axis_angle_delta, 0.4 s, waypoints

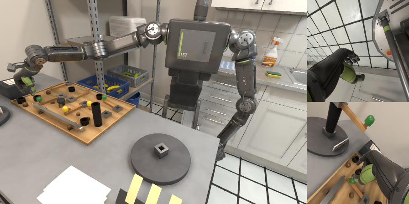R 389 -758 934, -2 -2 -100, -3 -100 2, 20, tips 15 22 124, 15 71 125, 6 43 74, -10 40 65, -22 40 59. L 44 282 462, -87 5 -50, -47 -40 79, 50, tips 15 -14 125, 21 -79 126, 4 -80 125, -12 -80 122, -28 -82 109. Base. Camera 928 -41 1327, -85 -15 -51, -21 97 7

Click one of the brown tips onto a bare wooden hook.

right position: 1.3 -2.1 -0.4; rotation: 0.02 0.03 1.00 11.9; gripper: 2.0; thumb: 0.0 0.0 0.0; index: 0.0 0.0 0.0; middle: 0.0 0.0 0.1; ring: 0.0 0.0 0.1; little: 0.1 -0.1 0.1
left position: 0.0 0.0 0.0; rotation: -0.21 -0.64 -0.74 0.7; gripper: 5.0; thumb: 0.0 0.1 0.0; index: 0.0 0.0 0.0; middle: 0.0 0.1 0.0; ring: 0.0 0.0 0.0; little: 0.0 0.0 0.0
base: 0.0 0.1 0.0
